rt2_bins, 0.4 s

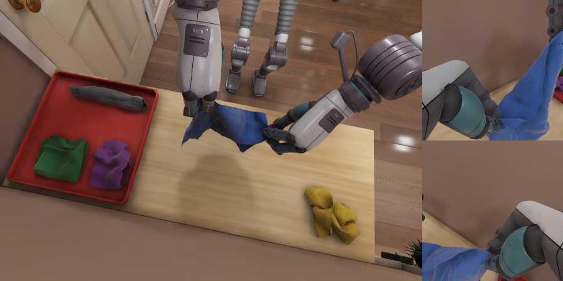R 780 -209 356, 5 -1 -100, 100 1 5, 0, tips 21 51 153, 31 64 156, 6 59 153. L 778 -45 247, -13 -45 -88, -95 31 -2, 0, tips 19 -47 154, 28 -62 155, 8 -62 155. Base. Camera 980 -177 765, -29 -1 -96, -14 99 3

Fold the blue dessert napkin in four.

0 128 128 128 128 128 128 255 128 128 128 128 128 128 128 128 128 128 128 128 128 128 128 162 126 159 134 129 102 131 127 107 131 128 128 128
